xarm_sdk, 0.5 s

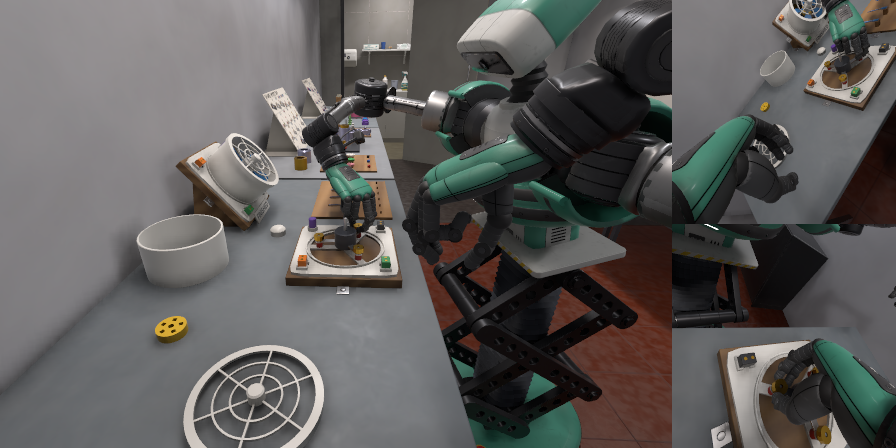R 406 -17 906, 0 0 -100, -57 82 0, 13, tips 15 33 123, 24 62 125, 6 61 124, -10 41 58, -22 41 52. L 366 357 1049, 0 -1 -100, -82 58 0, 24, tips 15 -27 124, 24 -67 125, 6 -66 125, -10 -41 66, -21 -39 60. Camera 523 656 1237, -9 -90 -43, -99 11 -1
right.set_servo_cartesian([406.0, -16.9, 906.1, -179.9, -0.1, -145.0])
right.set_gripper_position(116)
right.move_thumb(14.6, 33.3, 123.4)
right.move_index(23.9, 61.9, 124.6)
right.move_middle(6.3, 61.0, 123.9)
right.move_ring(-9.7, 40.8, 57.6)
right.move_little(-21.6, 40.6, 52.3)
left.set_servo_cartesian([366.0, 356.8, 1048.6, -179.9, -0.5, -125.4])
left.set_gripper_position(213)
left.move_thumb(14.8, -27.4, 124.3)
left.move_index(24.2, -66.7, 125.4)
left.move_middle(6.2, -66.3, 125.3)
left.move_ring(-9.9, -40.7, 65.5)
left.move_little(-21.3, -39.1, 60.0)

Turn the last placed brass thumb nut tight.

right.set_servo_cartesian([405.6, -16.1, 907.3, -180.5, 0.3, -152.9])
right.set_gripper_position(159)
right.move_thumb(14.6, 31.4, 123.6)
right.move_index(23.6, 64.4, 124.7)
right.move_middle(5.9, 63.5, 124.0)
right.move_ring(-9.7, 39.9, 59.9)
right.move_little(-21.6, 39.6, 53.7)
left.set_servo_cartesian([365.5, 357.1, 1048.2, -179.9, -0.5, -125.4])
left.set_gripper_position(215)
left.move_thumb(14.9, -26.8, 124.3)
left.move_middle(6.1, -66.7, 125.3)
left.move_little(-21.3, -39.4, 59.7)
